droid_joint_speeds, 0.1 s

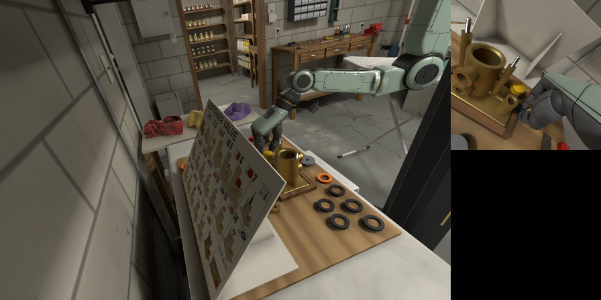R joints -9 -5 103 14 -61 -22, 528 137 48, 4 2 -100, 87 49 4, 0, tips 19 44 148, 22 70 150, 9 54 77, -14 52 68. Torso joints 806. Base. Camera 499 752 476, 24 -80 -55, -97 -20 -13

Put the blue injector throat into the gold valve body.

[-0.06, -0.04, 0.35, -0.14, -0.27, 0.24, 1.00, 0.000, -0.009, 0.009, -0.001, 0.011, 0.010, 0.000, -0.010, 0.011, 0.000, -0.014, 0.013, 0.000, 0.000, 0.000, 0.00]
